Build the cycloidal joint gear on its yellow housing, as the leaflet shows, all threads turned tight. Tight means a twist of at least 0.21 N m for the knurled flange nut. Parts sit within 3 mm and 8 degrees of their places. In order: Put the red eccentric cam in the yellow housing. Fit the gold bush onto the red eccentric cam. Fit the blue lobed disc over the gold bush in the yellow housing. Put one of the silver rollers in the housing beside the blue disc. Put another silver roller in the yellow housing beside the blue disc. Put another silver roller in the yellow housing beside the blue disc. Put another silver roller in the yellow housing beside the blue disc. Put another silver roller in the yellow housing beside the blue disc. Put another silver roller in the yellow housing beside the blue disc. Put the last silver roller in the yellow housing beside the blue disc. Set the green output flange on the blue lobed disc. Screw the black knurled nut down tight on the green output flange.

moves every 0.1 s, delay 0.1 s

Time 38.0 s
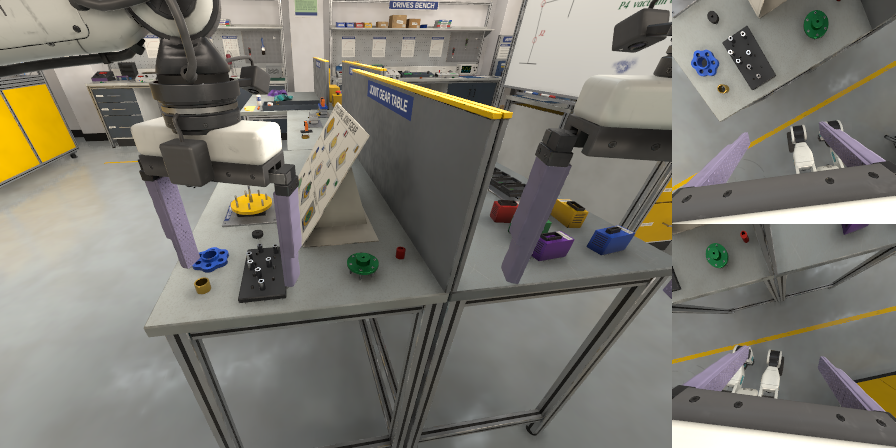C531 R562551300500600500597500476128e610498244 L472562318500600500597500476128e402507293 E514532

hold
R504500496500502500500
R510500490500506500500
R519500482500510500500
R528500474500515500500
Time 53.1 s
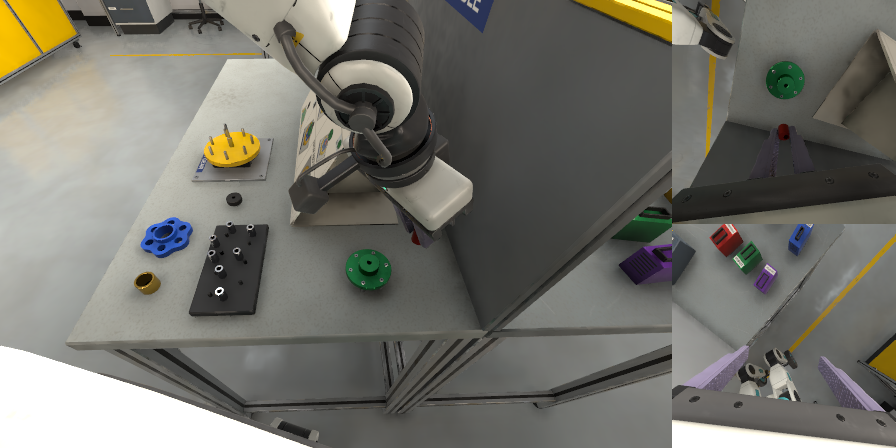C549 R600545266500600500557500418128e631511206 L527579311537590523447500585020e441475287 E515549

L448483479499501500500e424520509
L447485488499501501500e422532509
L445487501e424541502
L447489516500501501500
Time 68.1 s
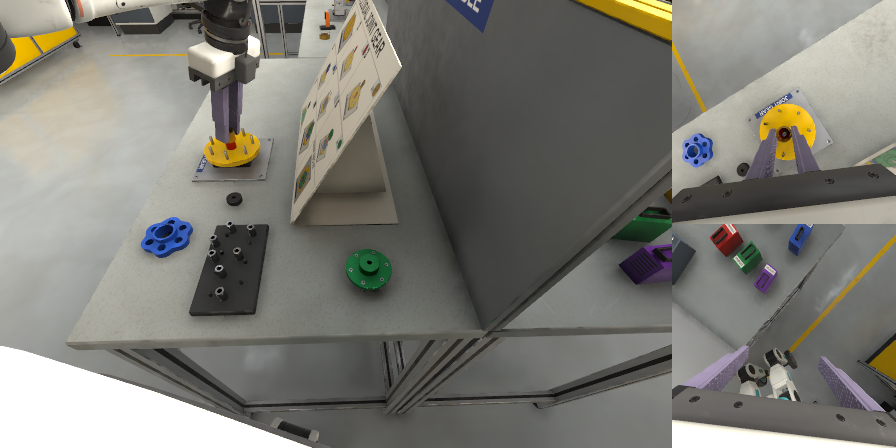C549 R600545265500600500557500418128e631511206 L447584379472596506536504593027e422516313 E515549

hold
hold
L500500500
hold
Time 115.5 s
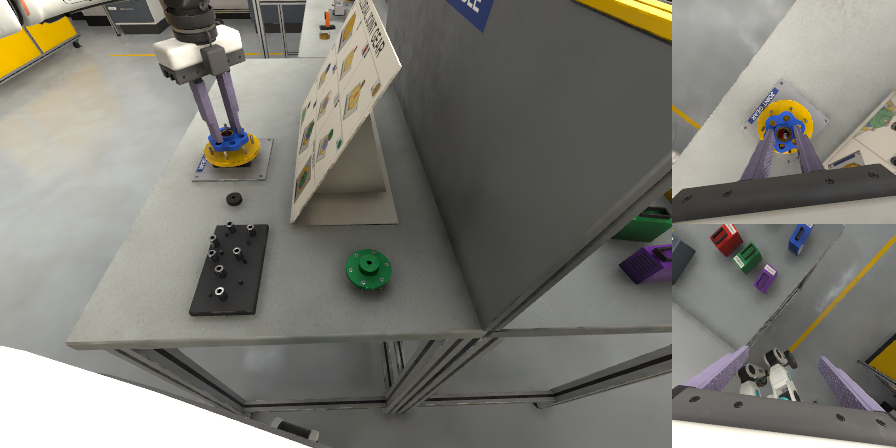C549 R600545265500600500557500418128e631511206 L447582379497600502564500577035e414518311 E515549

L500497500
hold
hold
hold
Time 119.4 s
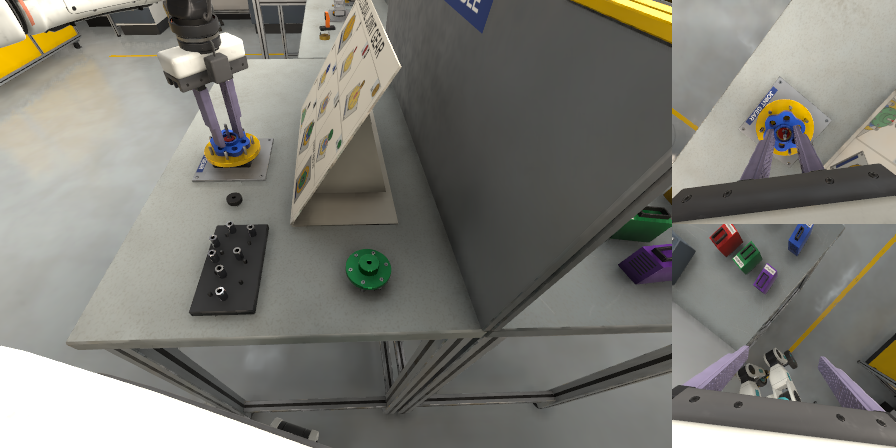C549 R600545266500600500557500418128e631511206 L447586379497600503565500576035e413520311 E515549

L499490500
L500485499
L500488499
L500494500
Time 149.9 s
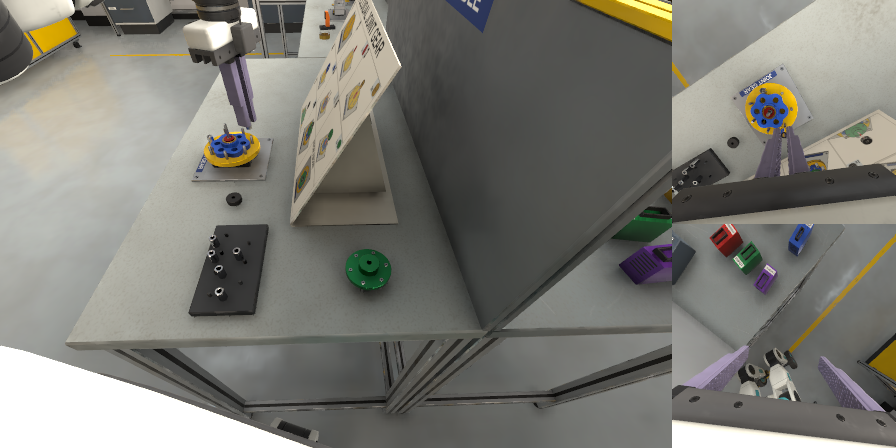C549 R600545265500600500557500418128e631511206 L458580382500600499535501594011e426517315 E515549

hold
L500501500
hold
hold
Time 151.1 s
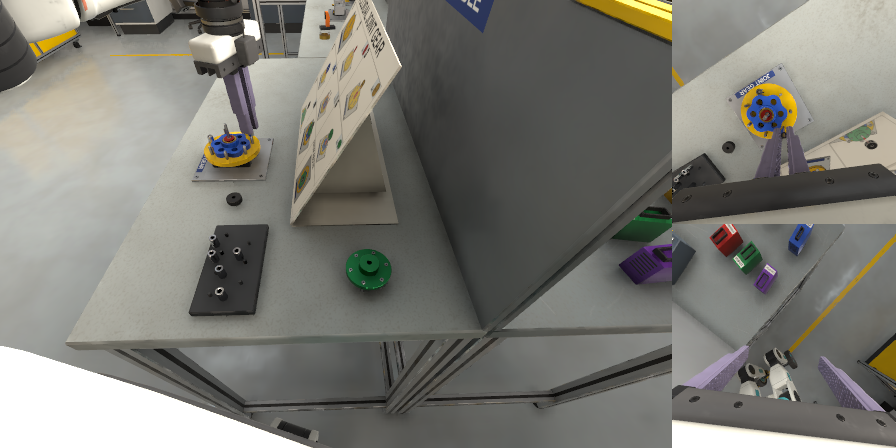C549 R600545265500600500557500418128e631511206 L458583383500600500535500594011e425519315 E515549

L500503500
hold
hold
L500505500
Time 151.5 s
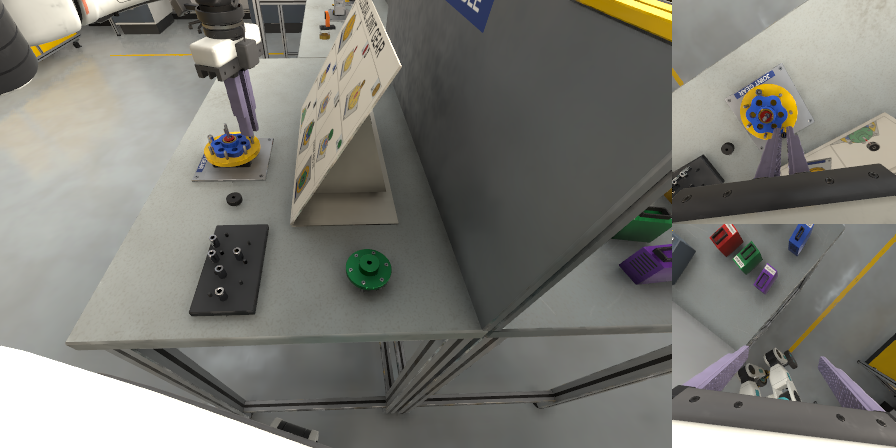C549 R600545265500600500557500418128e631511206 L458584383500600500535500594011e425520315 E515549

L500509500
L500510500
L500507500
L500504500
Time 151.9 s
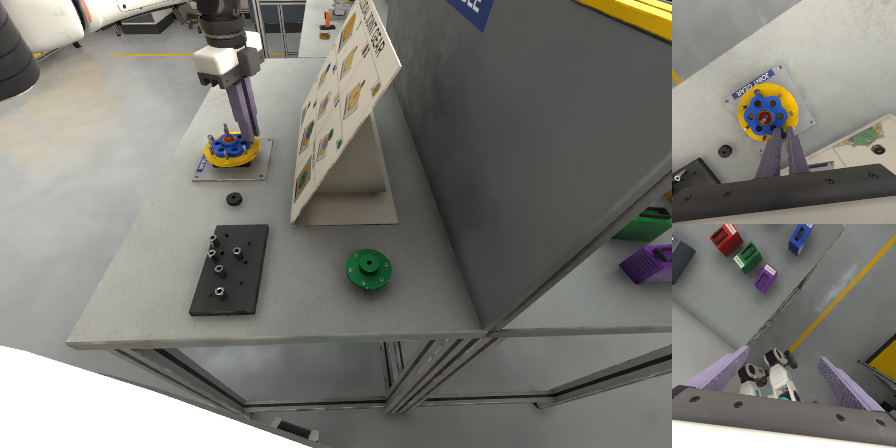C549 R600545265500600500557500418128e631511206 L457588383500600500535500594011e424521315 E515549

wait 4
L500501500500500500510
L500501500500500500509
hold
hold
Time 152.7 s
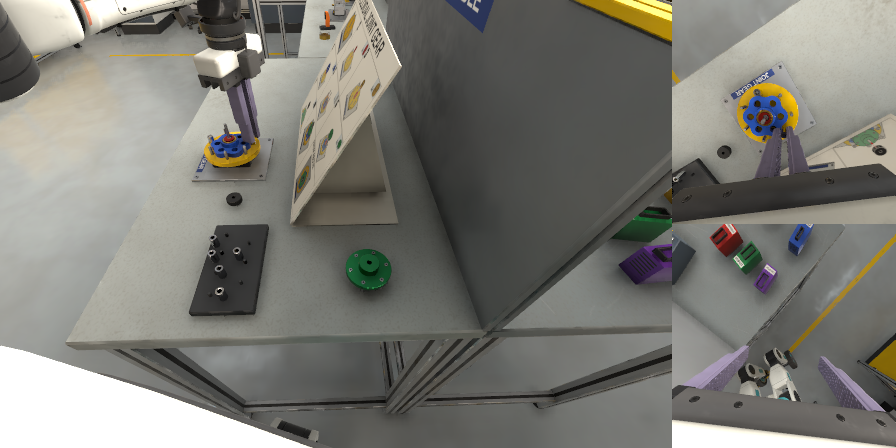C549 R600545265500600500557500418128e631511206 L457588383500600500535500594021e424521315 E515549

L500494500
L500485500
L501475495
L502467487500499500500
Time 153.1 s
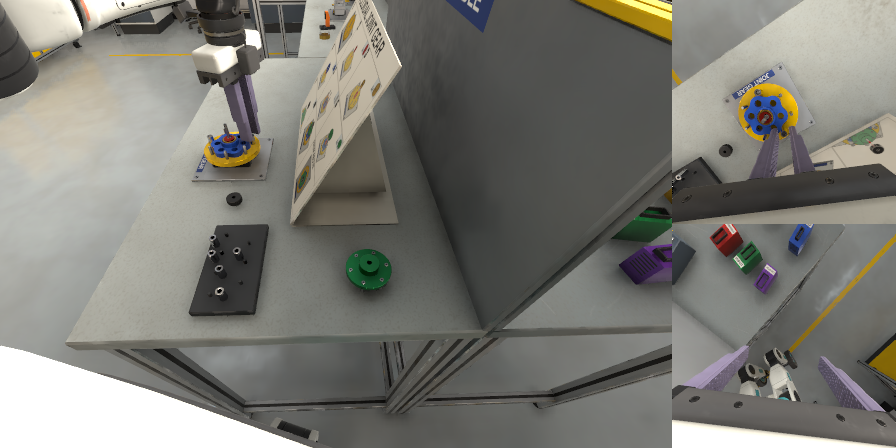C549 R600545265500600500557500418128e631511206 L458584382500600500535500594020e424519315 E515549

L503470473500498500500e479478487
L504483457500497500500
L504494447500496500500
L505499444499496500500
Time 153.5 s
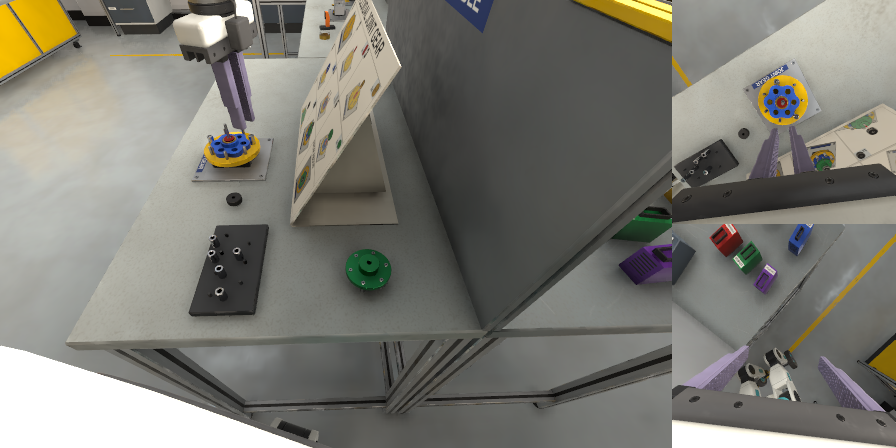C549 R600545266500600500557500418128e631511206 L459574368500600501532499595020e411512307 E515549

L506500443499496499500
L506500443499496499500
L505500443499496500500e478497483
L505501443498496500500e482496484
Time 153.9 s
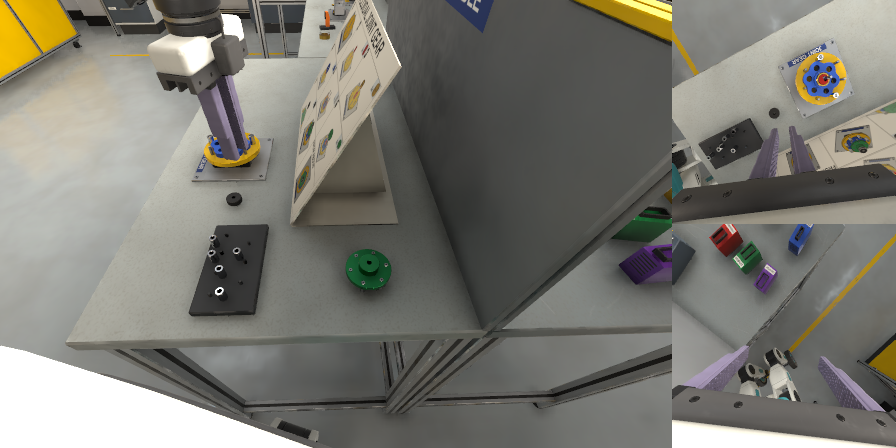C549 R600545266500600500557500418128e631511206 L461573344500600502527498596020e398511299 E515549

L506502444498496500500e484498486
L506504446499496500500e487500489
L505512454499496500500e490502492
L503525466
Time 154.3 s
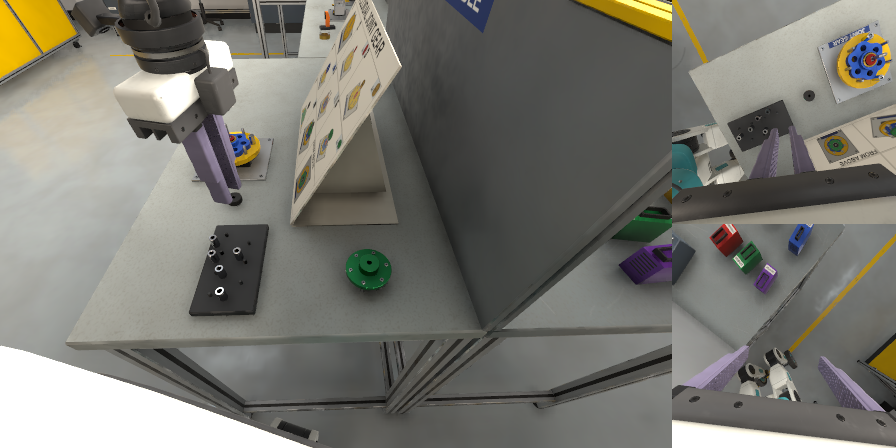C549 R600545266500600500557500418128e631511206 L464575320500600502521498598020e392510294 E515549

L502530480
L501526492
L501518498
hold
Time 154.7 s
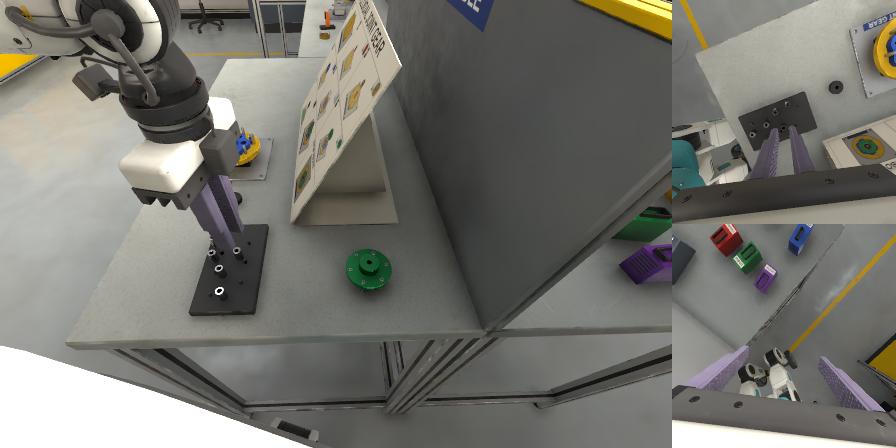C549 R600545265500600500557500418128e631511206 L464586313500600501519500598020e392514295 E515549

hold
hold
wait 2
L500500500500499500500
hold
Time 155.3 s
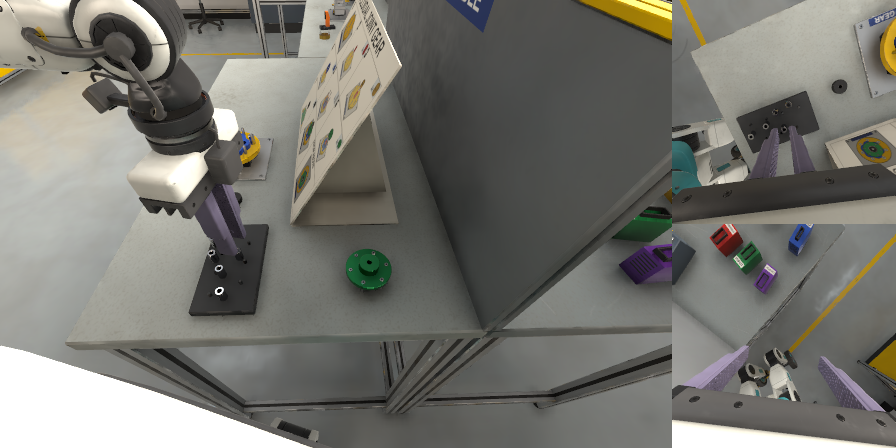C549 R600545265500600500557500418128e631511206 L464587313500600500519500598020e391514295 E515549

hold
L499507500
L499514501
L499515501
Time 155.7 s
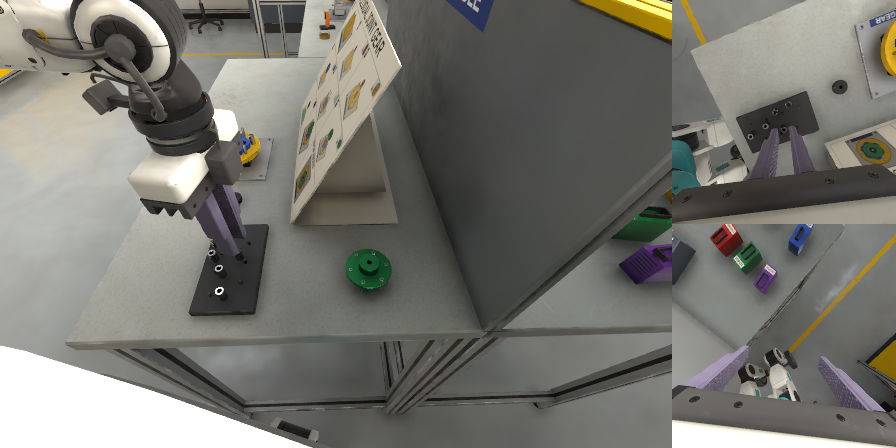C549 R600545266500600500557500418128e631511206 L464589313500600500519500598020e391515296 E515549

L500512500
L500507499
hold
hold
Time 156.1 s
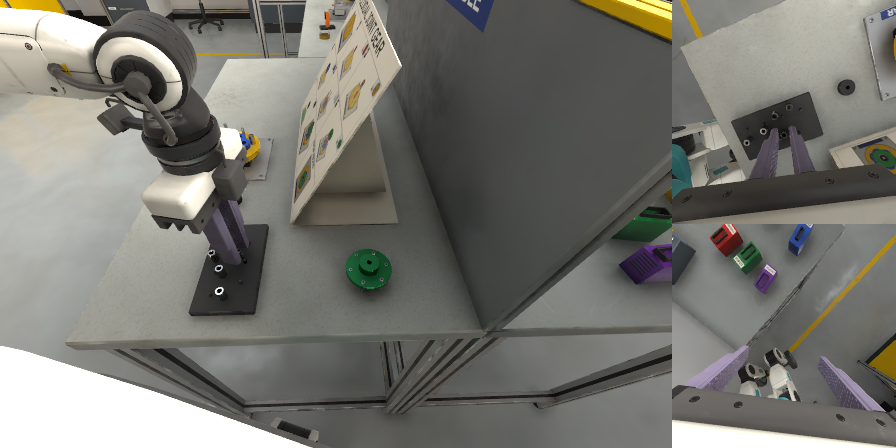C549 R600545265500600500557500418128e631511206 L464593313500600500519500598020e391517296 E515549

hold
hold
L500500501500500500480
hold
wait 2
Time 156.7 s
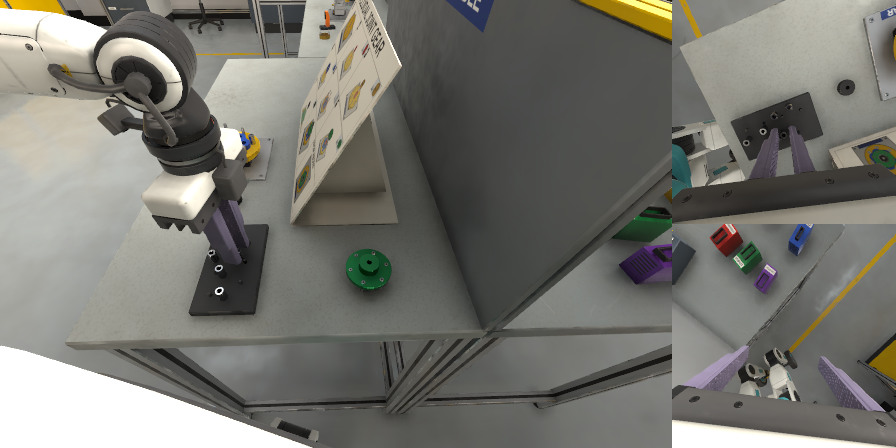C549 R600545265500600500557500418128e631511206 L464593313500600500519500598011e391517296 E515549

hold
hold
L500495499
L500486500e500492497
L498475504e500489495
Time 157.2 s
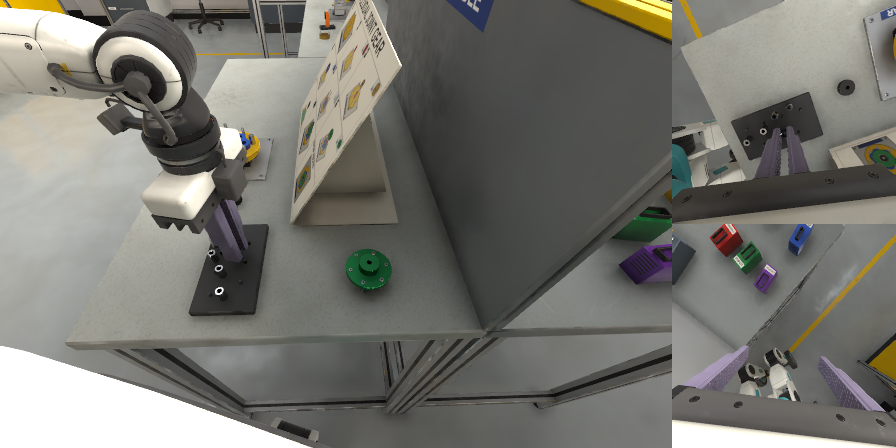C549 R600545265500600500557500418128e631511206 L464592313500600500519500598011e391515295 E515549

L495466511500499500500e499490494
L490469524500496500500e498494495
L483481539499493500500e499499498
L479492549499492500500
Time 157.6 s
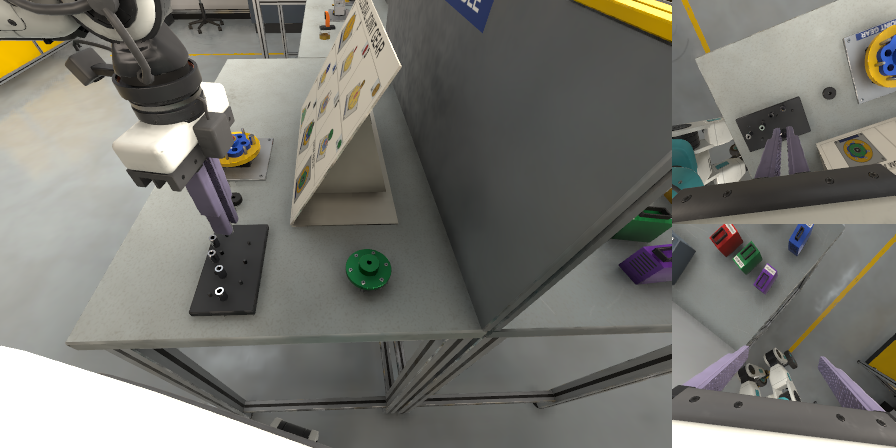C549 R600545266500600500557500418128e631511206 L461579321500600500515500599011e390513294 E515549

L477496552500491501500
L477497553502491501500
L477498553502491501500
L477497553501491501500
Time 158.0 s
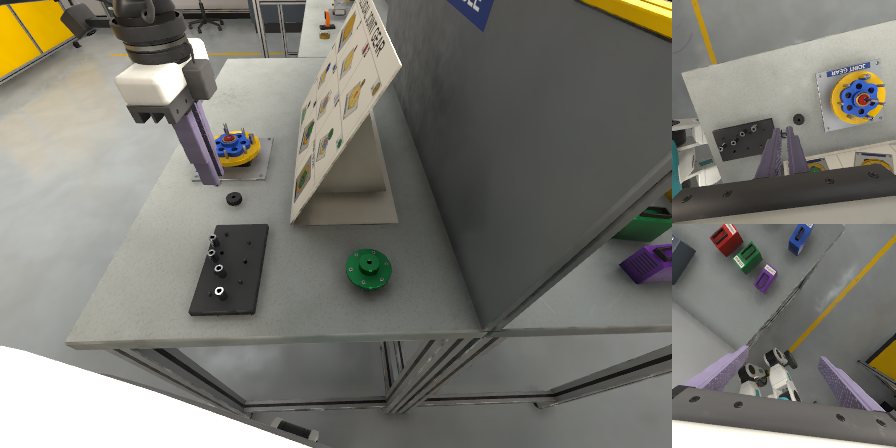C549 R600545266500600500557500418128e631511206 L451577343500600499501501600011e393514297 E515549

L477497554501492500500e518497514
L478499552501492500500e521497515
L479503550502492501500
L484510537502494501500
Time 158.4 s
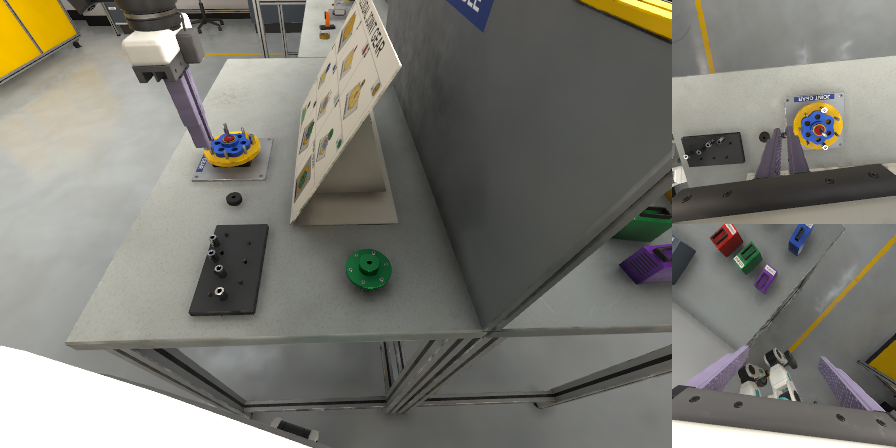C549 R600545266500600500557500418128e631511206 L441576366501600499488501599011e402514304 E515549

L493517519501497501500
L498516506
L500508501
hold
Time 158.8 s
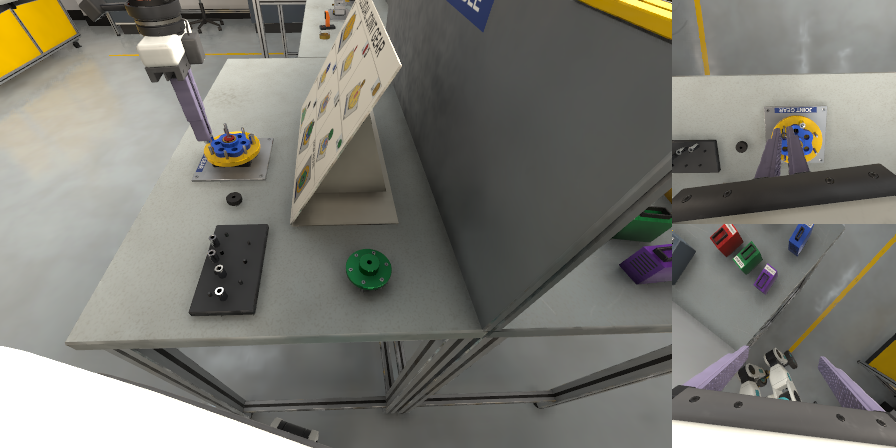C549 R600545265500600500557500418128e631511206 L438581373500600500484500599011e405516306 E515549

hold
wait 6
L500503500
L500506500
L500506500
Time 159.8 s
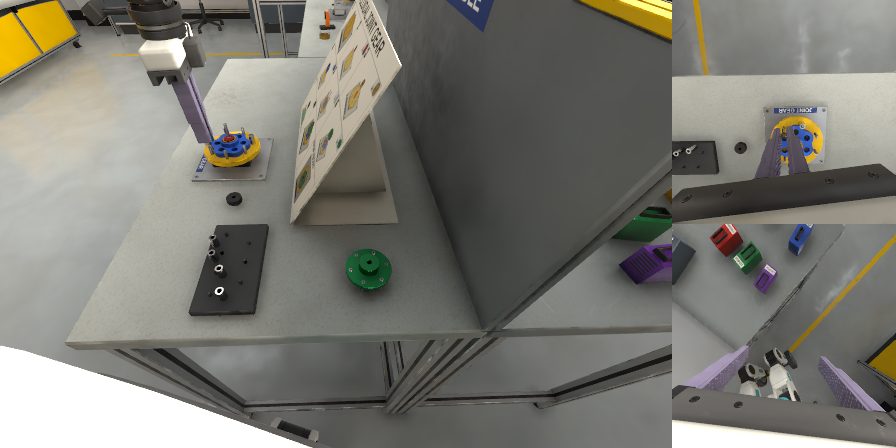C549 R600545266500600500557500418128e631511206 L438582373500600500484500599011e404517306 E515549

L500505500
hold
hold
hold
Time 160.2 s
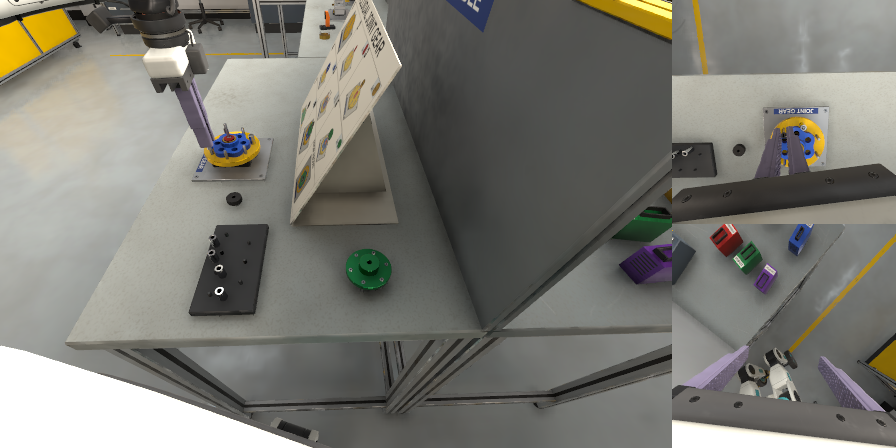C549 R600545265500600500557500418128e631511206 L438584373500600500484500599011e404517306 E515549

L500505500
L500509500
L500510500
L500507500
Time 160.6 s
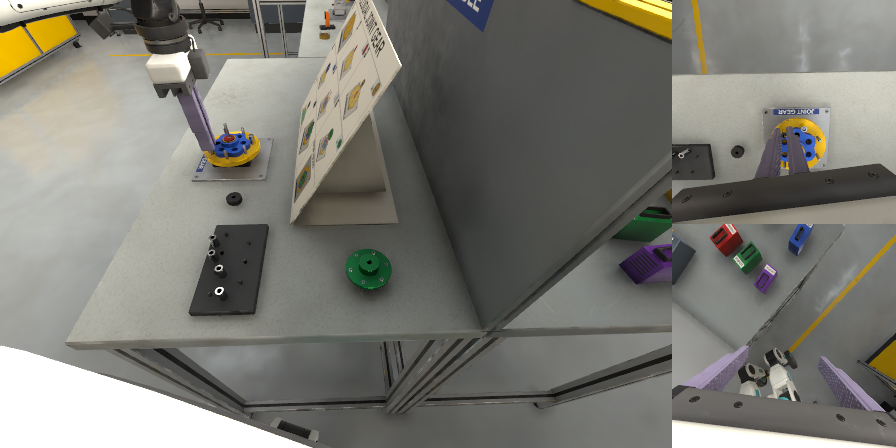C549 R600545265500600500557500418128e631511206 L438587373500600500484500599011e404518306 E515549

L500504500
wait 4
L500502500500500500510
hold
hold
hold
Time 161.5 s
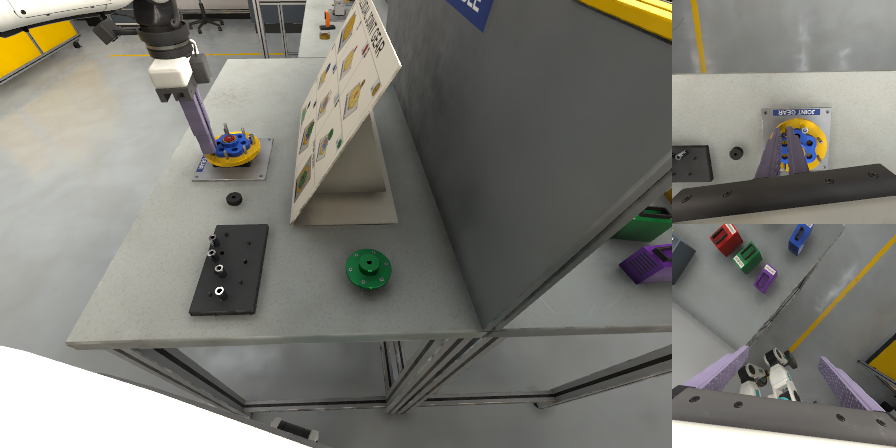C549 R600545266500600500557500418128e631511206 L438588373500600500484500599019e404519306 E515549

hold
hold
L500495500
L500486500
L501475496500498500500
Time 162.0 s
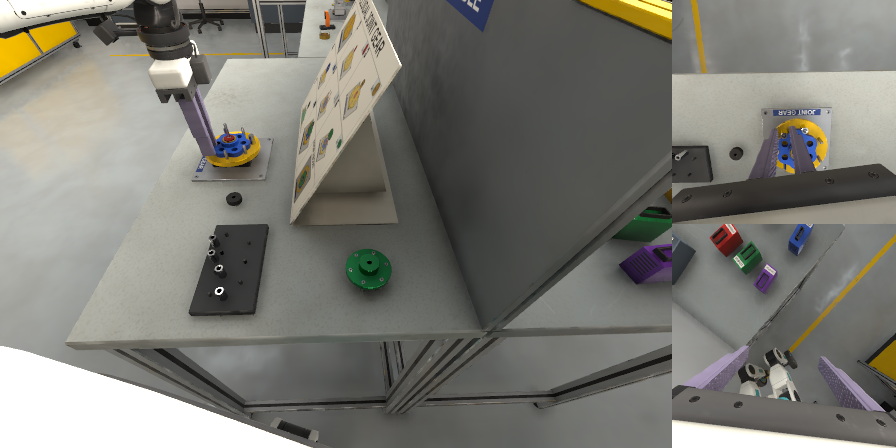C549 R600545265500600500557500418128e631511206 L438587373500600500484500599021e404518306 E515549

L504467488500493500500
L507469475500486500500
L511481460500478500500e480487481
L514492451500473500500
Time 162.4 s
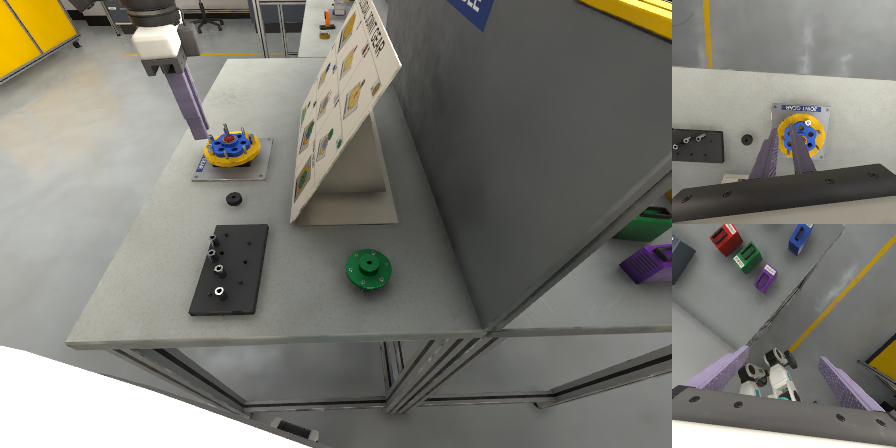C549 R600545265500600500557500418128e631511206 L440574365500600501469499595021e399512300 E515549

L515498447499471500500
L515500447499470500500
L516501446499470499500
L516502447499470499500
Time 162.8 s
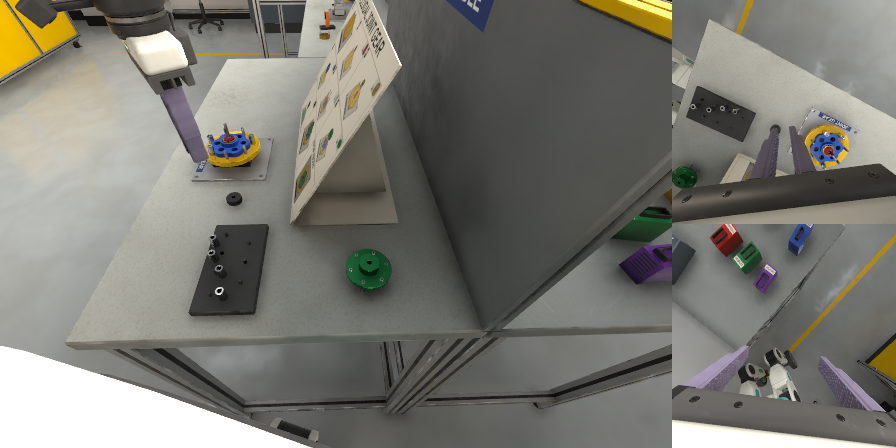C549 R600545265500600500557500418128e631511206 L447573342499600501432499573021e389512292 E515549

L515505449499471500500e489498487
L512514457499476500500e493499491
L509525469499483499500
L505529482498490499500
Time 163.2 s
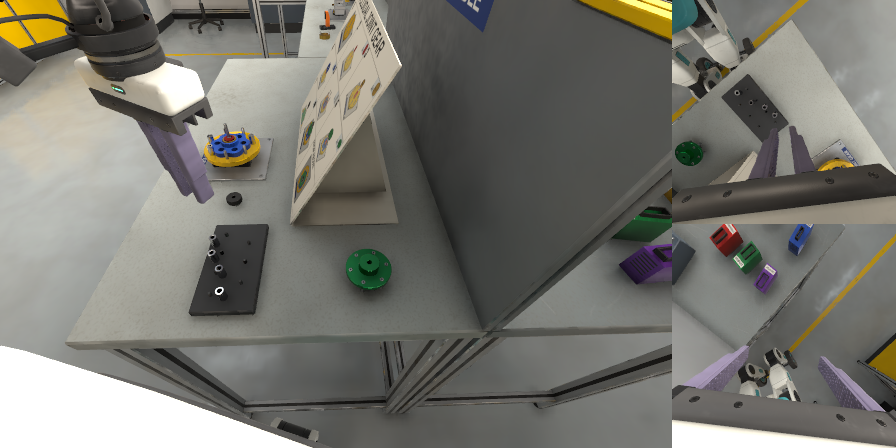C549 R600545266500600500557500418128e631511206 L453577322499600501409499542021e385513288 E515549

L502526493
L501518498499499500500
hold
hold
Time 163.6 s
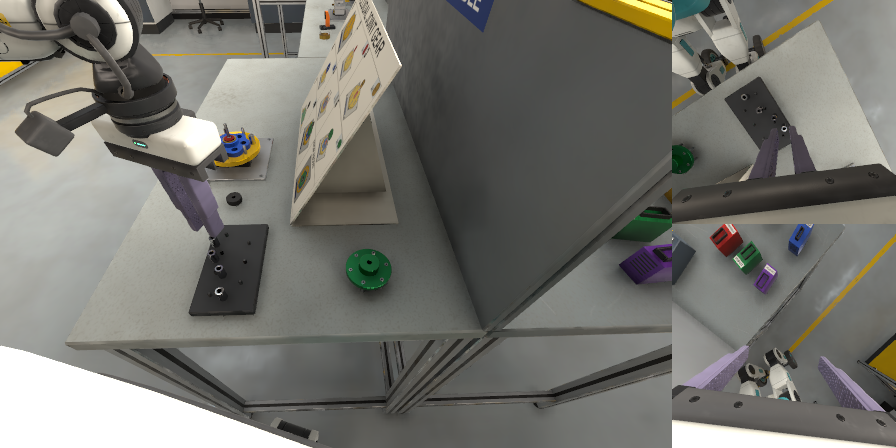C549 R600545265500600500557500418128e631511206 L454587319500600500407500536021e385515289 E515549

hold
hold
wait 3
L500507500
L499514500
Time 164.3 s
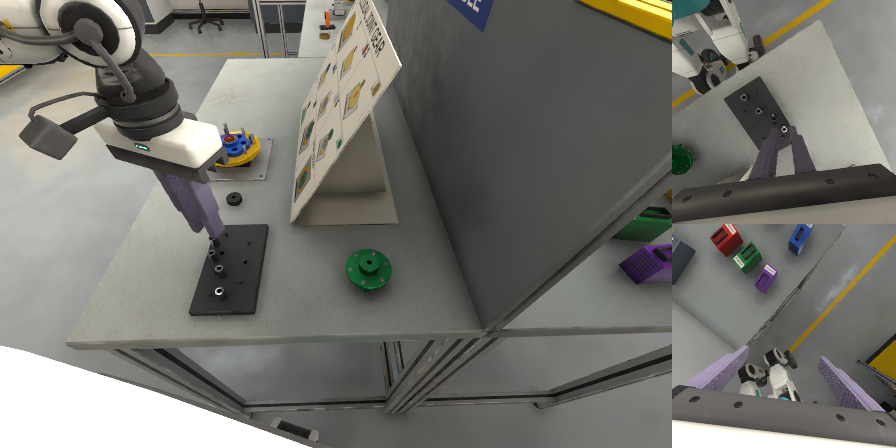C549 R600545266500600500557500418128e631511206 L454588319500600500407500536021e385516289 E515549

L499516500
L500513499
hold
L500502500
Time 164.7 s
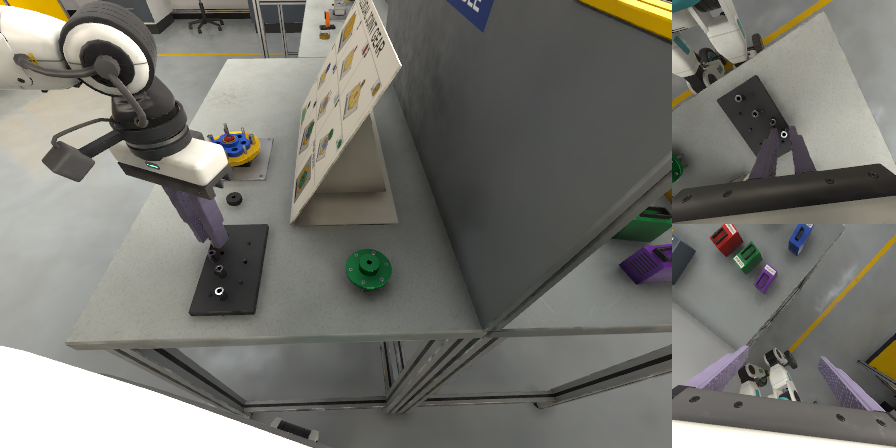C549 R600545265500600500557500418128e631511206 L453593319500600500407500536021e385517290 E515549

hold
hold
hold
L500499500500500500479
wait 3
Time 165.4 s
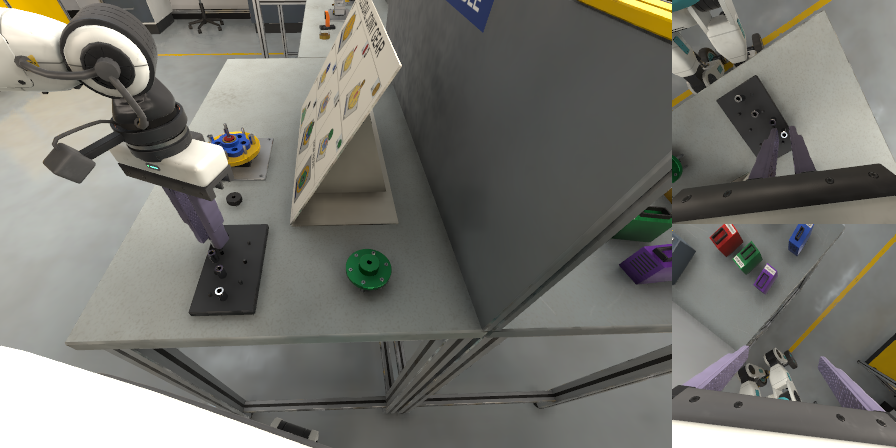C549 R600545265500600500557500418128e631511206 L453593319500600500407500536011e385517289 E515549

hold
hold
L500495500
L500486500
L500476504e501490497
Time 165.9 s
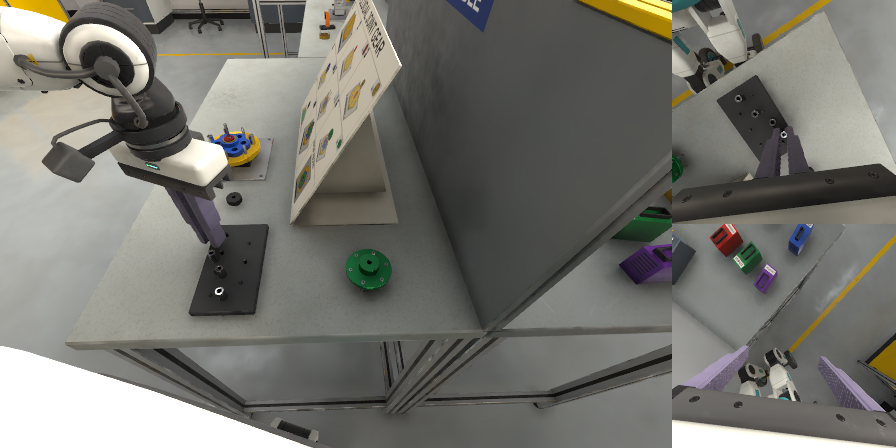C549 R600545265500600500557500418128e631511206 L453592319500600500407500536011e385517289 E515549

L499467510e502486497
L497469523e507487502
L495480539
L494490550
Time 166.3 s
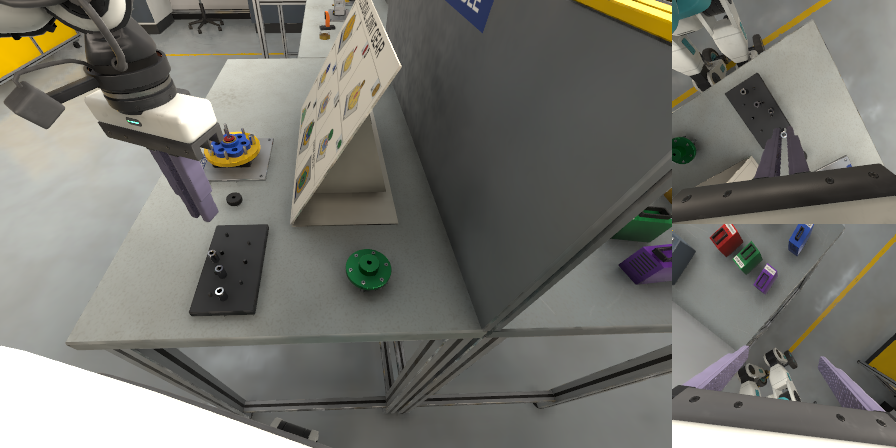C549 R600545266500600500557500418128e631511206 L452579327500600500407500536011e388512290 E515549

L493495555
L492496556
L493496556e525495519
L493499554e527497519
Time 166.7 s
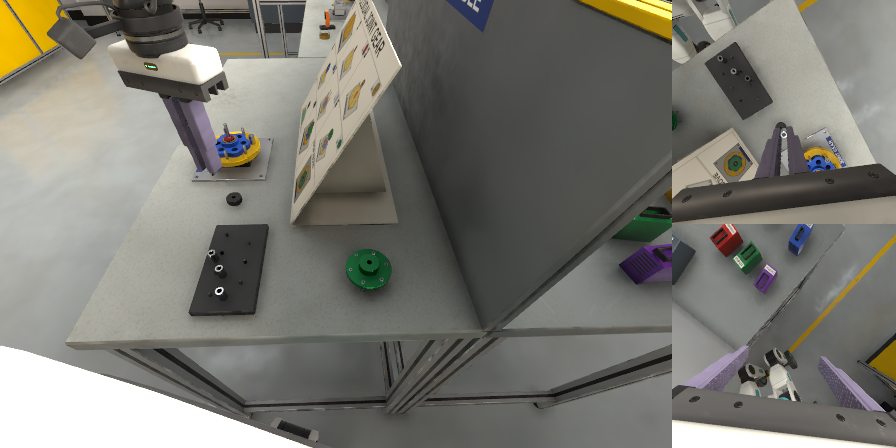C549 R600545265500600500557500418128e631511206 L449576350500600498407501536011e398510299 E515549

L493503551e528502520
L495510538
L498517518
L499516505
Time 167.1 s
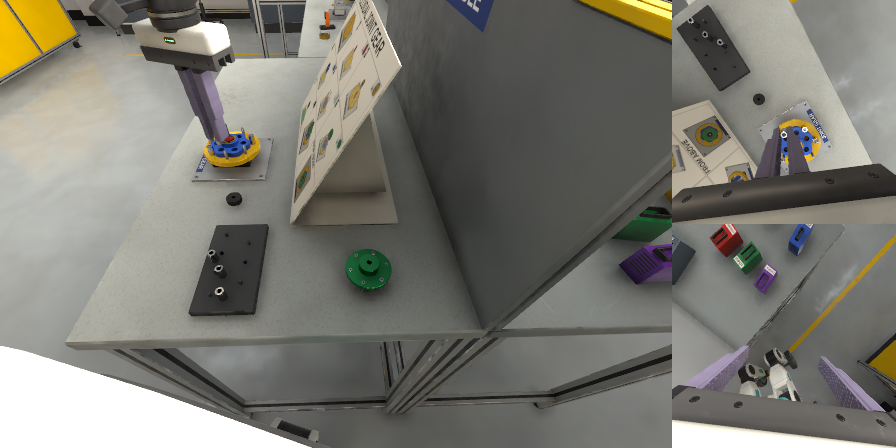C549 R600545265500600500557500418128e631511206 L447579368500600499407501536011e407512306 E515549

L499508501
hold
hold
hold
hold
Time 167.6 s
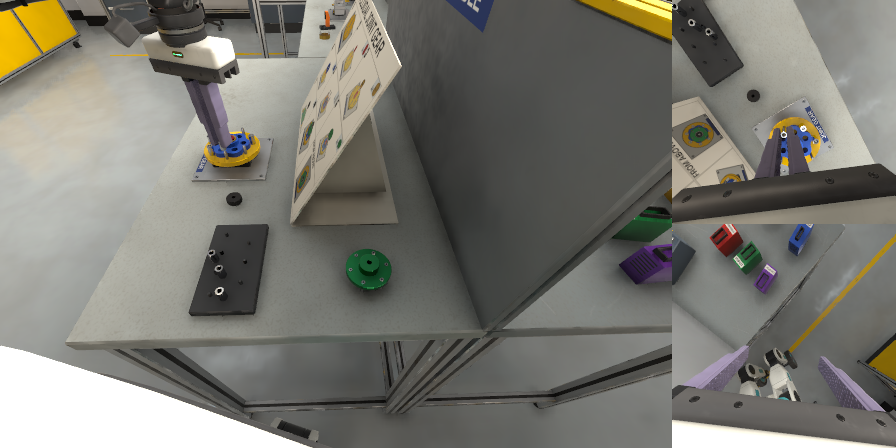C549 R600545265500600500557500418128e631511206 L447582369500600500407500536011e407513306 E515549

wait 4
L500503500
L500505500
L499506500
L500505500
L500504500
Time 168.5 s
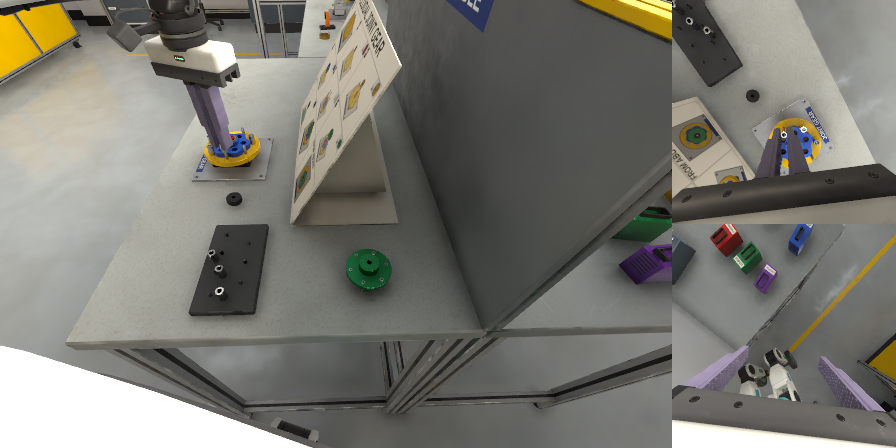C549 R600545265500600500557500418128e631511206 L447584369500600500407500536011e406514306 E515549

hold
hold
hold
L500504500
L500509500
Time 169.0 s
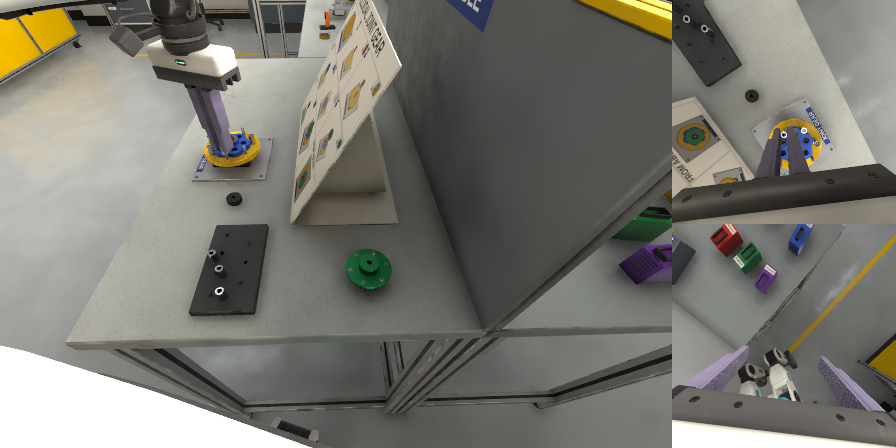C549 R600545265500600500557500418128e631511206 L447585369500600500407500536011e406514306 E515549

L500510500
L500507500
L500503500
L500502500
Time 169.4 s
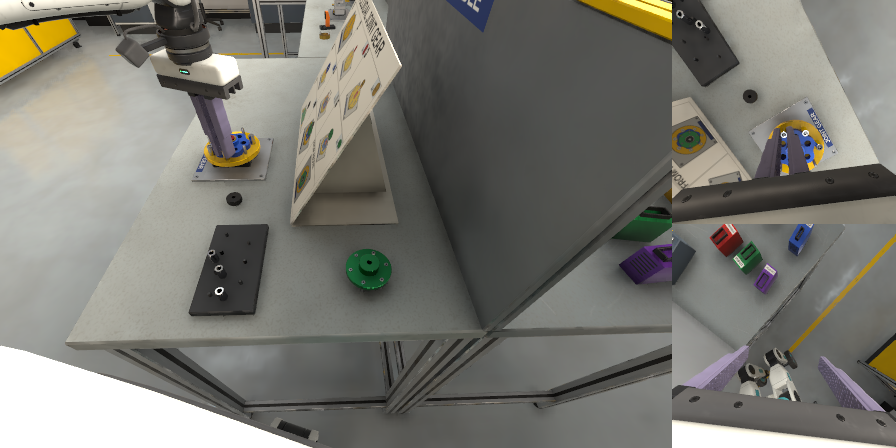C549 R600545266500600500557500418128e631511206 L447588369500600500407500536011e406515306 E515549

hold
hold
hold
L500502500500500500510
L500502500500500500509
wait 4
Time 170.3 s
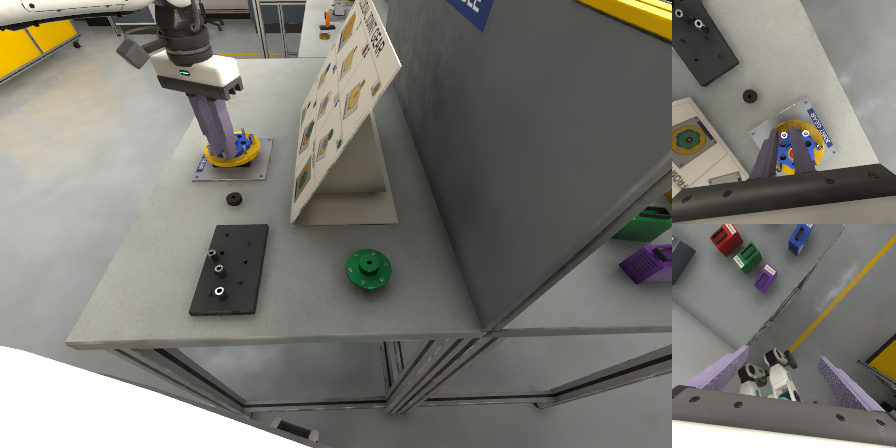C549 R600545265500600500557500418128e631511206 L447588369500600500407500536020e406515306 E515549

L500495500
L500486500
L501475495500499500500
L502466487500498500500
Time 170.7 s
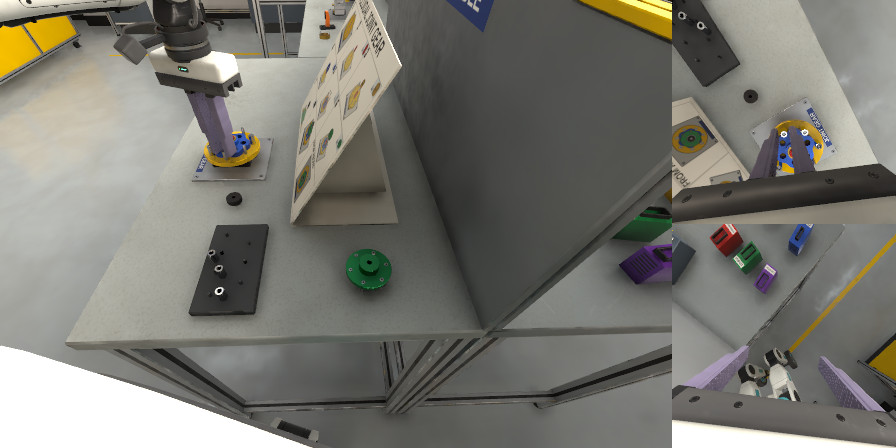C549 R600545265500600500557500418128e631511206 L447584369500600500407500536020e406513305 E515549

L504469473500495500500
L506482458500492500500e478488480
L507493448500491500500e474492477
L508498445499491500500e475497478
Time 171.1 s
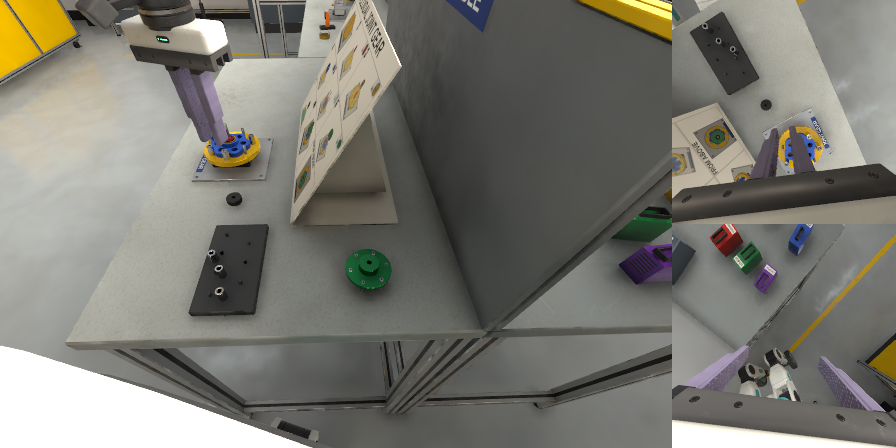C549 R600545266500600500557500418128e631511206 L449574355500600501404500527020e397509297 E515549

L508500443499490500500
L508501443499490500500
L508502444499490500500
L508505446499490500500
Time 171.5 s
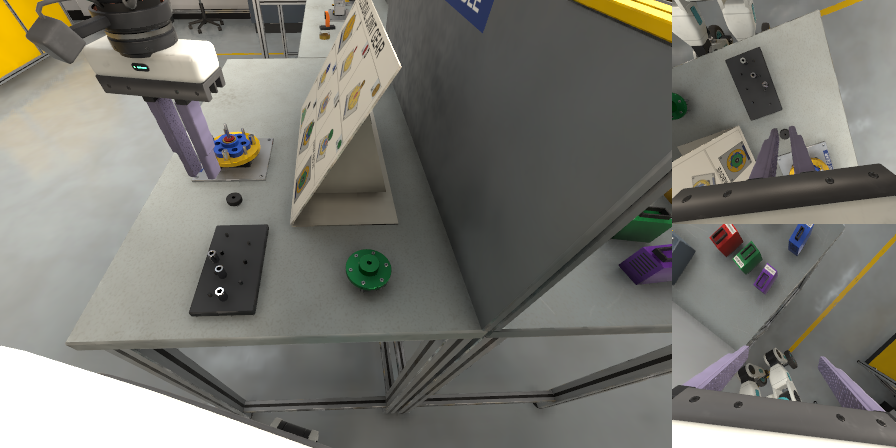C549 R600545266500600500557500418128e631511206 L452574330500600501401499513020e388510289 E515549

L506513454498492500500e489503489
L505524467498494499500
L503529480
L501527491499499500500
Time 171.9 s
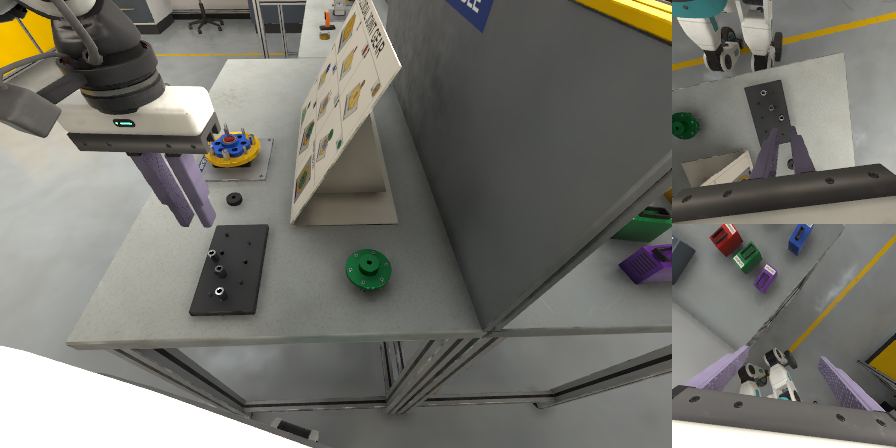C549 R600545265500600500557500418128e631511206 L455581313500600501400500502020e384512286 E515549

L501518498
L501508500
hold
hold
